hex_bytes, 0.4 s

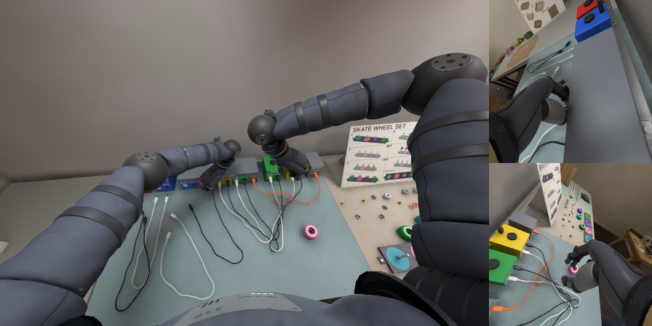R 151 446 337, 1 100 6, 99 0 -11, 25, tips 15 27 125, 24 67 125, 6 67 125, -10 41 66, -22 40 59. L -149 634 407, -2 100 2, 84 0 54, 4, tips 10 -42 122, 26 -60 127, 5 -63 126, -10 -42 56, -22 -42 51. Base. Head -7 50. Camera 681, 0 76 65, 100 0 0

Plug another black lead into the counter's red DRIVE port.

7FE80C7FF800800800BC580080080080080080080080080080080080080080080081D80F7E981B805771FFF800800800800800800800800800800800800800800800800800800800800
